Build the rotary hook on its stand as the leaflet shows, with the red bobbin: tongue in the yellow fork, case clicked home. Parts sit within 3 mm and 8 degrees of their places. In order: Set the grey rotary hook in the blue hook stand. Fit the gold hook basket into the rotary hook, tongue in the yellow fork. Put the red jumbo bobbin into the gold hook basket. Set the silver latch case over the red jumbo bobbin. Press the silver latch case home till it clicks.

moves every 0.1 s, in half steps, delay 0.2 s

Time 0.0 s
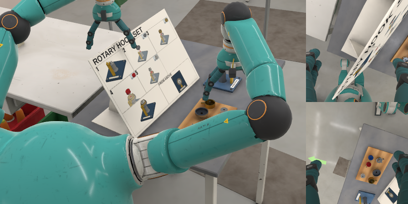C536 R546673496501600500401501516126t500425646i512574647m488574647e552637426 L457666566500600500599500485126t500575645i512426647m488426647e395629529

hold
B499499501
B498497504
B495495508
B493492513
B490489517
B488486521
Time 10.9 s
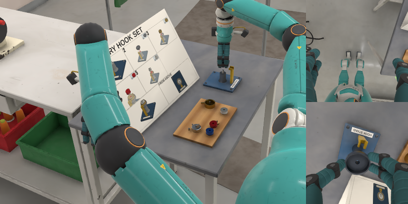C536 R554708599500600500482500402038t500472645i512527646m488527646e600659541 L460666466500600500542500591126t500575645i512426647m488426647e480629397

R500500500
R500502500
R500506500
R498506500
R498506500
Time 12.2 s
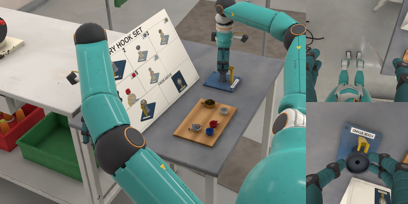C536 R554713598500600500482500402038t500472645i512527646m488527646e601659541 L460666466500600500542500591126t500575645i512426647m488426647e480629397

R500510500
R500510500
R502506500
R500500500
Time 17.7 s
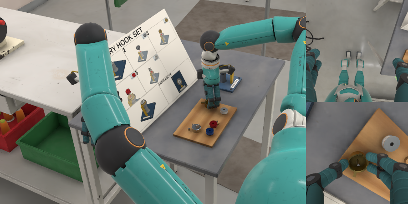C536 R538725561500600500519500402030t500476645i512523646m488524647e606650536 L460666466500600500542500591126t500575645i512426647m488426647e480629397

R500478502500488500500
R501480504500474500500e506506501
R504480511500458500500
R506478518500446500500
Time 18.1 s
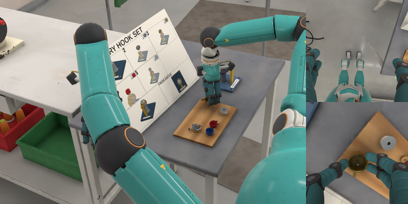C536 R538721561500600500525500403030t500476645i512523646m488524646e606649535 L460666466500600500542500591126t500575645i512426647m488426647e480629397

R510478522500440500500
R513478527500436500500
R514480532500436500500
R514482532502436500500
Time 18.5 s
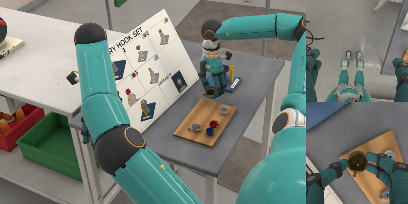C536 R540716566500600499566499425030t500476645i512523646m488524646e607650535 L460666466500600500542500591126t500575645i512426647m488426647e480629397

R514484532502436500500
R514484532502436498500
R513486534500434498500
R513488534500434500500
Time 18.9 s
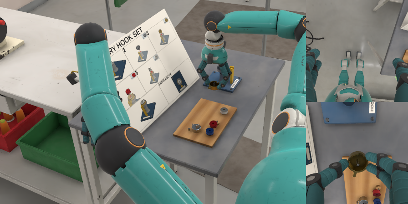C536 R543712573501600500593499464030t500476645i512523646m488524646e607650535 L460666466500600500542500591126t500575645i512426647m488426647e480629397

R513488534500436500500
R515488534500436500500
R515490534500436500500
R515490534500434498500
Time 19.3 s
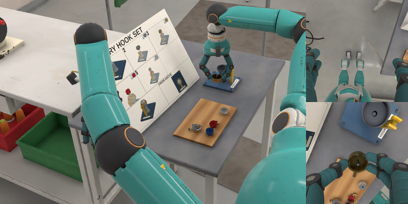C536 R546709580501600500599499512030t500476645i512523646m488524646e606652537 L460666466500600500542500591126t500575645i512426647m488426647e480629397

R513490534500434498500
R513492534500436500500
R515494534500436500500
R515494534500436500500
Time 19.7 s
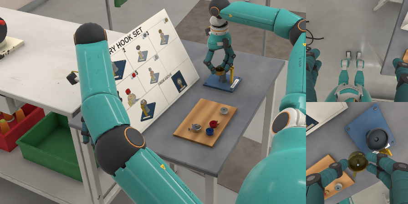C536 R549707588502600500582499557030t500476645i512523646m488524646e604654538 L460666466500600500542500591126t500575645i512426647m488426647e480629397

R513498534500436500500
R514502532500436498500
R511504525500442498500
R508506518500452500500
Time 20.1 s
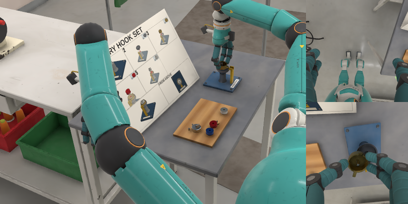C536 R552707595502600500546499589030t500476645i512523646m488524646e601658540 L460666466500600500542500591126t500575645i512426647m488426647e480629397

R504508511500468500500
R503508505500482500500
hold
R500502500502498500500
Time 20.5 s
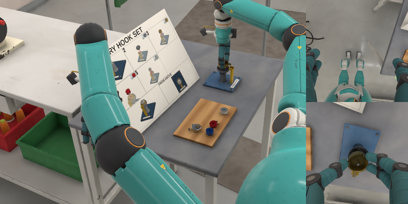C536 R553708597502600500521499598030t500476645i512523646m488524646e601659541 L460666466500600500542500591126t500575645i512426647m488426647e480629397

hold
R500500500500500500500
hold
hold
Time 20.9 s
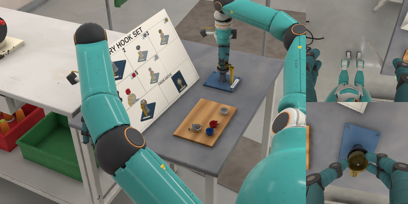C536 R553709598502600501520499598030t500476645i512523646m488524646e601659541 L460666466500600500542500591126t500575645i512426647m488426647e480629397

R500502502
R500506502
R500510502
R500510500
R500510500
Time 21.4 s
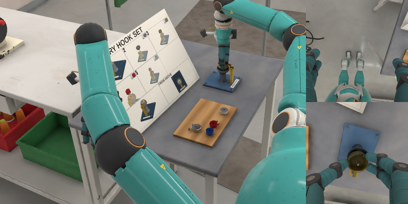C536 R553709598502600501521499598030t500476645i512523646m488524646e601659541 L460666466500600500542500591126t500575645i512426647m488426647e480629397

R500510500
R500510500
R502508500
hold
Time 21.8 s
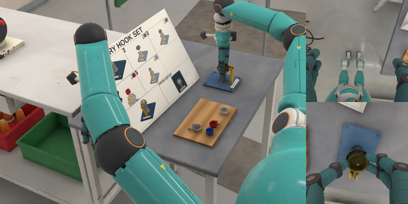C536 R553712598502600501520499598030t500476645i512523646m488524646e601659541 L460666466500600500542500591126t500575645i512426647m488426647e480629397

R500500500
hold
R500500500
hold
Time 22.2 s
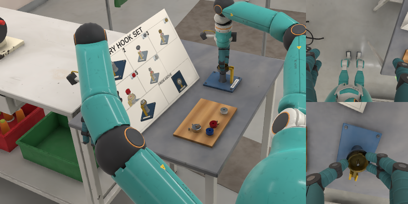C536 R553712598501600501520499598030t500476645i512523646m488524646e601659541 L460666466500600500542500591126t500575645i512426647m488426647e480629397

hold
hold
Rt500504499i500497499m500496499
Rt500500501i500499500m500499500
Rt500499500i500502500m500502500
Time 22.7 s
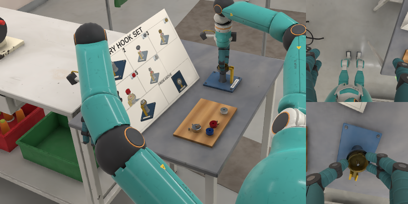C536 R553712598502600501521499598030t500476645i512523646m488524646e601659541 L460666466500600500542500591126t500575645i512426647m488426647e480629397

Rt500498500i500503500m500503500
Rt500498499i500504500m500503500
Rm500502500
Rt500498500i500502500m500501500
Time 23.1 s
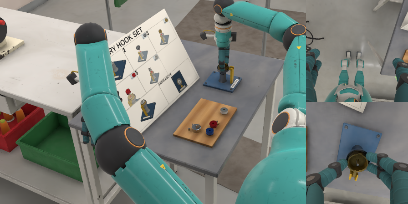C536 R553712598502600501521499598034t500474646i512524646m488526646e601659541 L460666466500600500542500591126t500575645i512426647m488426647e480629397

hold
R500498500t500495500i500505500m500504500
R500496500t500495500
R499490496m500504500
R498480491
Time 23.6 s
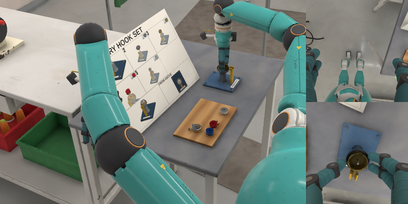C536 R553711598502600501521499598044t500469645i512530646m488530646e601659541 L460666466500600500542500591126t500575645i512426647m488426647e480629397

R493476476500496498500
R487476454503490497500
R482480433503484495500t500505500i500495500m500495500
R476486413504480493500
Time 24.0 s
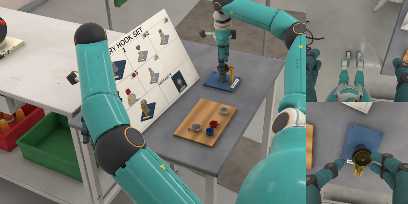C536 R552707593503600502517497599047t500467645i512532646m488532646e603656539 L460666466500600500542500591126t500575645i512426647m488426647e480629397

R472494402504480491500
R473500398504478491500t500501500i500499500m500499500
R473504398504478491500t500505499i500497499m500497499
R471508396504478491500t500502500i500499500m500499500
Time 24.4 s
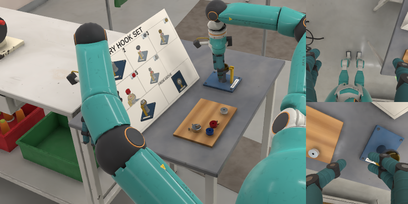C536 R547705575508599507504493600038t500472645i512527646m488527646e607650535 L460666466500600500542500591126t500575645i512426647m488426647e480629397

R471514396502478490500t500505499i500496499m500496499
R473518396502478490500t500499501i500499501m500499501
R474520402503478488500
R475522409501478488500
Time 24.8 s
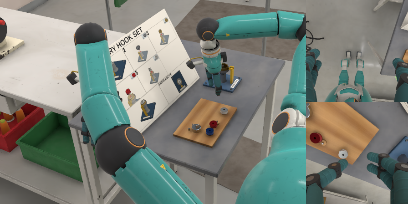C536 R540708550515598513484489598032t500476645i512525646m488525646e606649535 L460666466500600500542500591126t500575645i512426647m488426647e480629397

R478526420500480490500t500499500
R485528435502482490500e450564532
R491528457502486492500e461544520
R497524477499492496500e479526510
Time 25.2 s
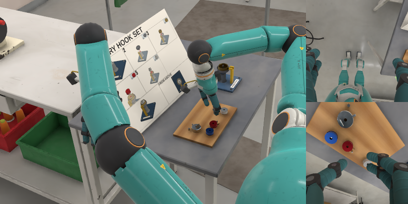C536 R536713533520596518468489594035t500473646i512525647m488525647e596663543 L460666466500600500542500591126t500575645i512426647m488426647e480629397

R502518490498496498500e493510503
hold
hold
hold
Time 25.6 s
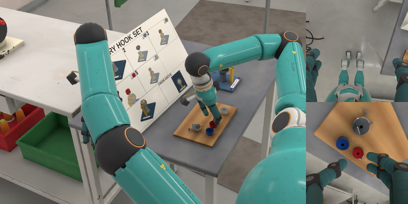C536 R536717530521596519464490593035t500473646i512525647m488525647e593666544 L460666466500600500542500591126t500575645i512426647m488426647e480629397

R500510502498496500500
R500520502498490500500
R501526504498488502500
R501528504498490502500
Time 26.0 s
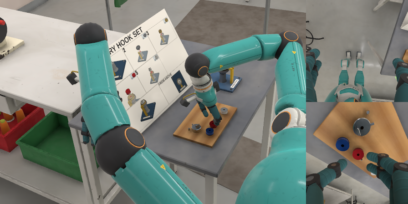C536 R536719530521596519461491592035t500473646i512525647m488525647e594666544 L460666466500600500542500591126t500575645i512426647m488426647e480629397

R503524503
R503520503t500504500i500495500m500495500
R502514502t500512500i500487500m500487500
R502508502t500512500
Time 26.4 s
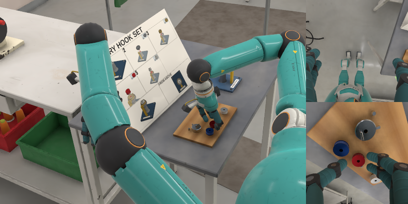C536 R536724531520596519457491590034t500474646i512525647m488524647e596665544 L460666466500600500542500591126t500575645i512426647m488426647e480629397

Rt500502499i500498499m500498499
Rt500503498i500498498m500497498
Rt500507496i500496497m500495497
Rt500509497i500494498m500494498
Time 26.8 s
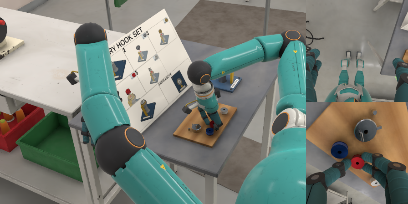C536 R537725531520596519457491590020t500480645i512517647m488517647e596665544 L460666466500600500542500591126t500575645i512426647m488426647e480629397

Rm500494498
Rt500506498
R500498500t500506498
R498490498
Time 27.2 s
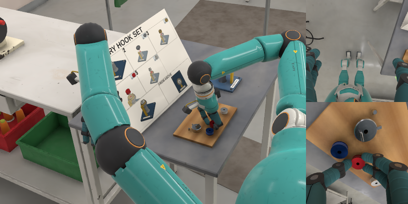C536 R537725531520596519457491590017t500482644i512516646m488517646e596665544 L460666466500600500542500591126t500575645i512426647m488426647e480629397

R497480497
R498472510500504502500
R502470527499510504500
R508470547498516508500
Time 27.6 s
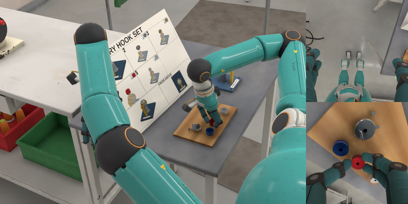C536 R536722531519596519458491590017t500482644i512516646m488517646e596664543 L460666466500600500542500591126t500575645i512426647m488426647e480629397

R515470565498520510500
R520470580496524509500
R522470589496524509500
R523474593496524511500
